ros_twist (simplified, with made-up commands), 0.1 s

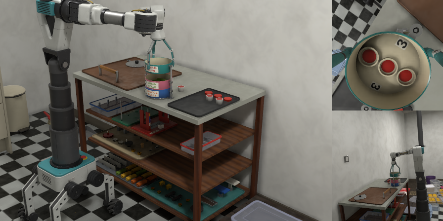R 410 -384 187, 1 0 -100, 100 2 1, 150, tips 0 -81 200, 70 42 201, -70 41 200. Base. Camera -1514 -2126 995, 69 61 -39, 66 -75 0

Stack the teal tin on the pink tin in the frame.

twist: {linear: {x: -0.001, y: 0.002, z: -0.074}, angular: {x: 0.00, y: 0.00, z: 0.00}}
gripper: {position: 0.135}
thumb: {thumb_x: 0.000, thumb_y: 0.000, thumb_z: 0.000}
index: {index_x: 0.000, index_y: 0.000, index_z: 0.000}
middle: {middle_x: 0.010, middle_y: 0.018, middle_z: 0.000}
cmd_vel: {linear: {x: 0.000, y: 0.000}, angular: {z: 0.00}}
